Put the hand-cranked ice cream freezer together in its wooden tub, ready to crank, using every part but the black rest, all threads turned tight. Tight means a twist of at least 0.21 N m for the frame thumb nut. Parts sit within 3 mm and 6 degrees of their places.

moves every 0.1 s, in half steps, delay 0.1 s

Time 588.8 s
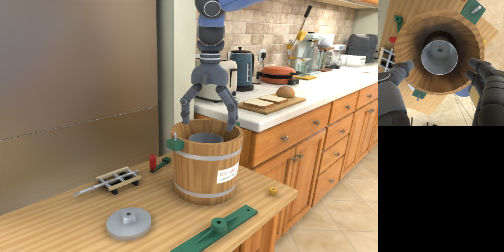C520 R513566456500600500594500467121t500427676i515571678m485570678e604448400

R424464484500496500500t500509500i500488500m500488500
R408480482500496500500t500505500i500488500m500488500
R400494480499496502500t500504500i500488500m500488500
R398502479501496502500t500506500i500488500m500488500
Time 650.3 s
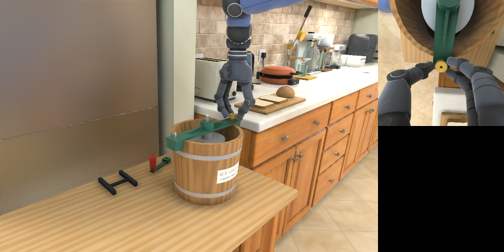C520 R537566478500600500423500564026t500473677i515522677m485522678e616456403

R502496499500398500500i500501500e469466484
R502496499500398500500i500501500
R501496498499398502500
R500496500499398502500e465470483
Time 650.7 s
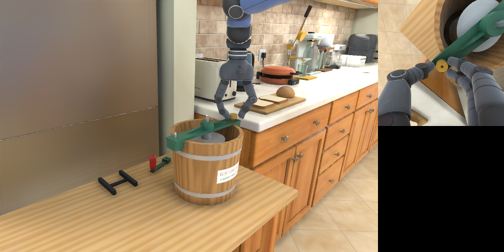C520 R537566479501600500400501493028t500474677i515524678m485524679e610447398

R500496500499398502500
R501496498499398502500
R501496498501398502500
R501496498501398502500e455470482
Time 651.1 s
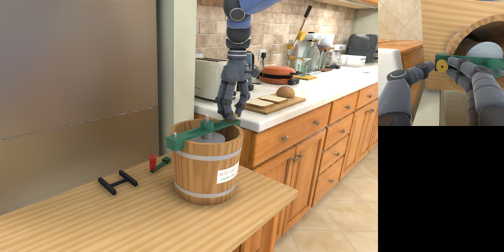C520 R537566479500600499434500425028t500474677i515524678m485524679e602440393

R501496498500398500500
R497496497500398500500
R499496496499396502500
R501496496499396502500
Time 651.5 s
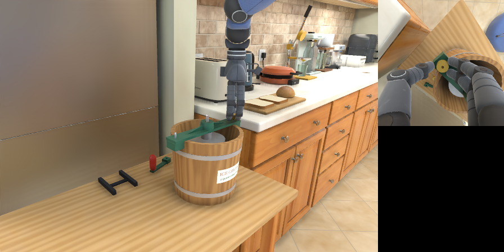C520 R536566479501600500505500400028t500474677i515524678m485524679e592432388

R501496496501400502500
R501496496501404502500
R501494496499406502500e469496494
R499496496499408502500e484504504
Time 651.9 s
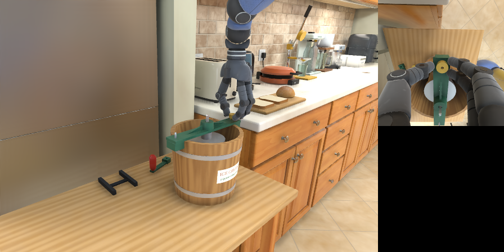C520 R536566479500600500578500438028t500474677i515524678m485524679e581427382

R501498496499408502500e497508510
R502496494499408502500e503508511
R502496494500406500500e501508511
R502496494500406500500e499508510
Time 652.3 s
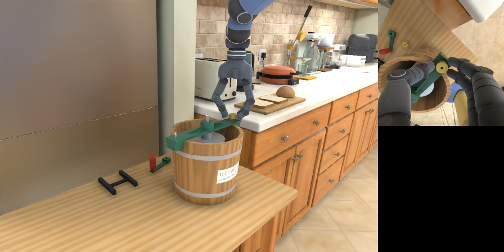C520 R536566479500600500600500494028t500474677i515524678m485524679e581427381

R501498496499408502500e499508512
R503498497499408502500e499508510
R503496497500406500500e499508510
R501496496500424500500e499508510
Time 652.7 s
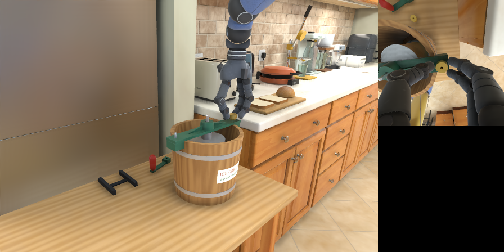C520 R536566478500600500580500560028t500474677i515524678m485524679e581426381

R501496496500462500500
hold
hold
R501496498500502500500t500504500i500497500m500496500e508512517
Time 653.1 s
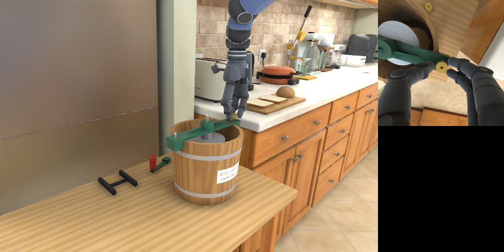C520 R536566478500600500554500584028t500474677i515524678m485524679e581426381

R501496498500506500500t500505500i500495500m500494500e519518522
R502496499500514500500t500505500i500495500e531524525
R501496498500528500500t500505500i500495500m500494500e543532532
R499496498500554500500t500500499i500495500m500494500e551538540
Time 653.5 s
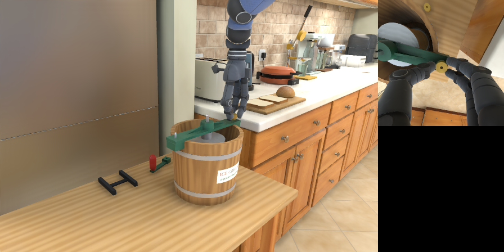C520 R536566478500600500558500581020t500477677i515520678m485520679e586428383

R498496499500578500500t500500499i500499500m500494499
R500498500501594498500t500505498i500498499m500496498
R498498499501600498500t500510497i500496498m500495497
R498496499502602499500t500513496i500494498m500493497
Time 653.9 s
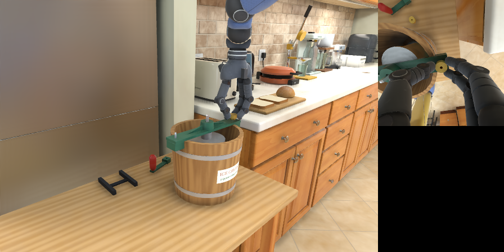C520 R536566478500600500592500540018t500477677i515518678m485517679e597435389

R500496500502604499500i500493498m500491497
R500496500501604498500t500510497
R500496500500602500500
R502496501500602500500t500509497m500490496
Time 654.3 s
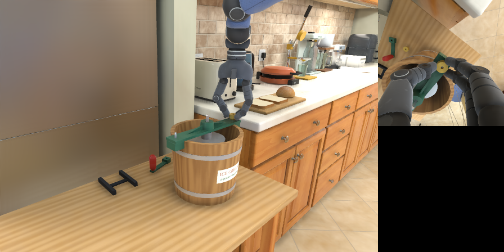C520 R536566479500600500593500465015t500480676i515518678m485518679e605442395

R502496501500602500500
R500496500501596498500
R501496498501590498500e507530520
R501496498501590498500
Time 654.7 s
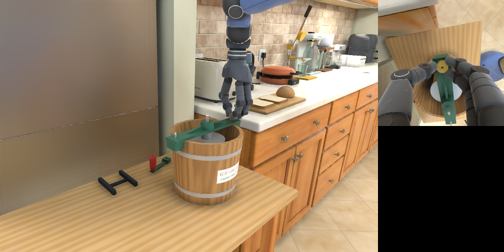C520 R536566479500600500544500410015t500480676i515518678m485519679e612451400

R501496498501596498500
R502496501500600500500
R502496499502602501500
R501496498502602499500
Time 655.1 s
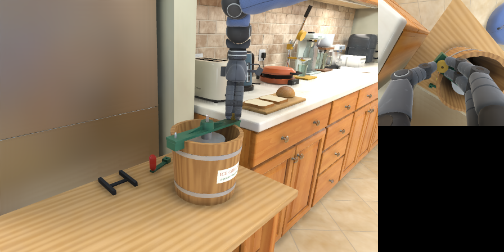C520 R537566479500600500474500403015t500481676i515518678m485518678e616457404

R501496498501598498500e507532522
R501496498500598500500
R499496498500598500500
R498496499500596500500
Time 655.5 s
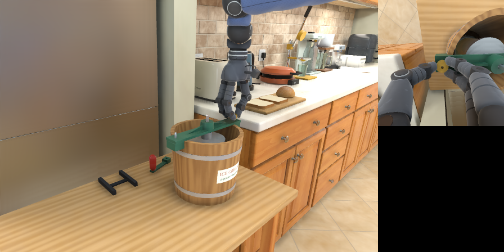C520 R537566478500600500415500447015t500480676i515518678m485518678e620465408

R498496499502590499500e491500502
R500496500502586499500e490492497
R501496498500586500500
R500496500500586500500e500512508
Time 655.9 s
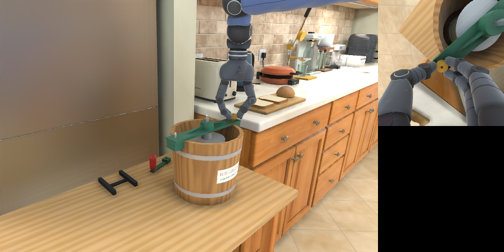C520 R537566478501600500401501513015t500479677i515517678m485517678e621467409

R501496498500586500500i500494497m500493497e493500502
R499496498502586499500e488488497
R499496498502584499500e494498500
R499496498502584501500
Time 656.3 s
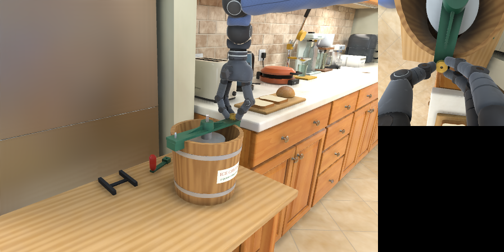C520 R537566478500600500429501571015t500479677i515517677m485516677e621467409

R500496500502584501500e495500503
R500496500500564500500e486484496
hold
R501496498502506501500
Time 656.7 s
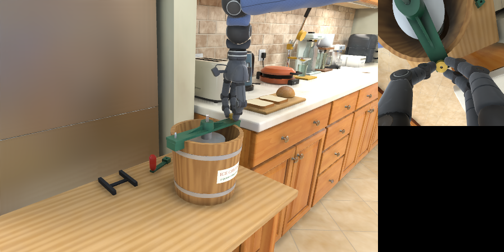C520 R536566478501600500479501598015t500479677i515517677m485516677e620466408

hold
hold
Rm500494498
R501494498500498500500t500505498i500498499m500497499e492494500
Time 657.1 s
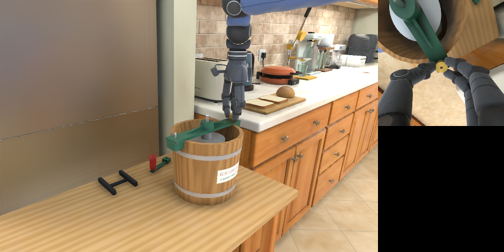C520 R536566478500600500482500598015t500479677i515517677m485516677e620466408

R501494498500496500500t500499500i500501500m500501500e485482494
R501494498500488500500t500498500i500502500m500502500e482476489
R501494498499474502500t500497500i500503500m500503500e490492497
R502496499499446502500t500497500i500504500m500504500
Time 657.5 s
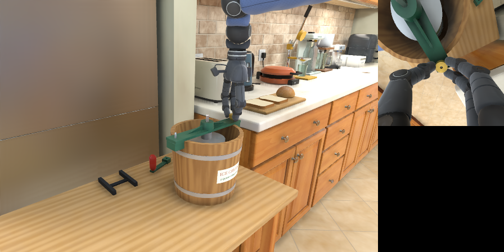C520 R536566478501600500478500598018t500477677i515518677m485518678e618461406

R504496499499418502500t500497500
R502496499502404501500
R501496498502402501500i500502500m500503500
R502496499500402500500i500502500e473468485
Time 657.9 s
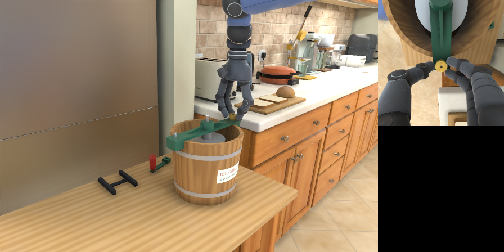C520 R537566478500600500431500572025t500474677i515522677m485521678e617457404

R502496499499400502500i500502500
R501496498499398502500m500502500
R502498499500396500500e465468485
R502496501500396500500
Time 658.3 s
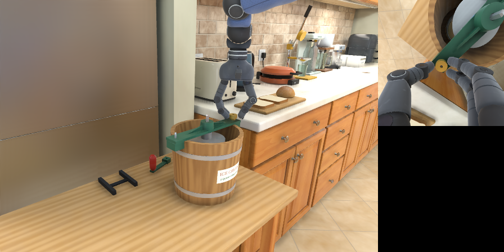C520 R537566478500600500400500505028t500473677i515524678m485524678e612449399

R500494500499398502500
R500496500499398502500t500501499e461470483
R501496498499398502500
R501496498499398502500
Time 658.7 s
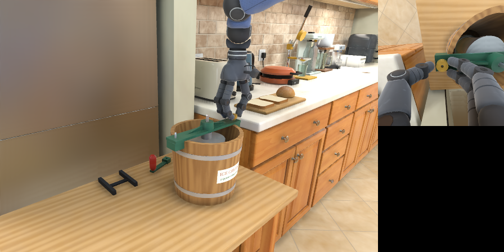C520 R536566479500600500426500433028t500474677i515524678m485525678e603441394

R499496498499398502500
R499496498501398502500e453474481
R501496496501398502500
R501496496501398502500
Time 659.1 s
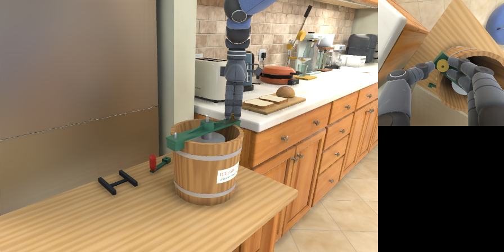C520 R536566479500600499494499400027t500474676i515524678m485525678e594434389

R499496496499398502500
R499496496500402500500
R501496496500404500500
R501496496499406502500e476498498
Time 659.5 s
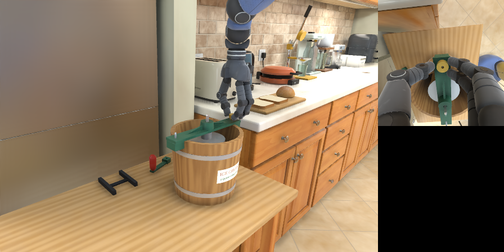C520 R536566479501600500565499424027t500474676i515524678m485525678e583428383

R502496494499408502500e498506506
R503496495499408502500e506508510
R501496496499406502500e501506511
R499498496499406502500e499508510
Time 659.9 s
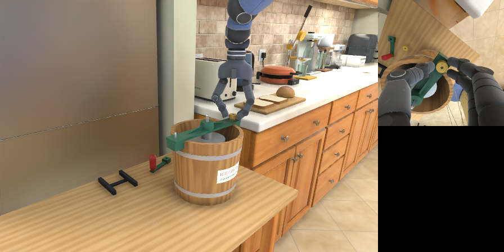C520 R536566479500600500599500484027t500474676i515524678m485525678e581427381

R502498494500408500500e499508510
R503496495500408500500e500508508
R503494497499408502500e499506510
R503496497499410502500e499508510
